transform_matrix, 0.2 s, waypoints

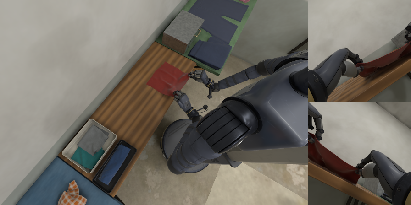R 420 -118 52, 78 58 -24, 19 14 97, 0, tips 14 41 125, 21 49 125, 8 50 126, -10 43 56, -22 42 51. L 351 66 67, 86 9 -50, -50 -5 -87, 0, tips 16 -43 123, 24 -54 125, 6 -52 124, -10 -43 56, -22 -42 51. Base. Camera 121 445 876, 29 -25 -92, -54 -84 7
right matrix: -0.593 0.191 0.782 0.420 0.805 0.141 0.576 -0.118 0.000 0.971 -0.238 0.052; gripper: 0.000; thumb: 0.014 0.041 0.125; index: 0.021 0.049 0.125; middle: 0.008 0.050 0.126; ring: -0.010 0.043 0.056; little: -0.022 0.042 0.051
left matrix: 0.105 -0.495 0.862 0.351 -0.994 -0.054 0.090 0.066 0.002 -0.867 -0.498 0.067; gripper: 0.000; thumb: 0.016 -0.043 0.123; index: 0.024 -0.054 0.125; middle: 0.006 -0.052 0.124; ring: -0.010 -0.043 0.056; little: -0.022 -0.042 0.051
base: 0.000 0.000 0.000

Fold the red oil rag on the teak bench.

right matrix: -0.572 0.209 0.793 0.426 0.821 0.145 0.553 -0.112 0.000 0.967 -0.254 0.082; thumb: 0.017 0.065 0.115; index: 0.020 0.037 0.120; middle: 0.005 0.038 0.119; ring: -0.010 0.044 0.056; little: -0.021 0.042 0.051
left matrix: 0.096 -0.512 0.853 0.357 -0.995 -0.052 0.081 0.072 0.003 -0.857 -0.515 0.094; thumb: 0.017 -0.058 0.116; index: 0.022 -0.045 0.121; middle: 0.005 -0.046 0.120; ring: -0.010 -0.044 0.056; little: -0.021 -0.041 0.051
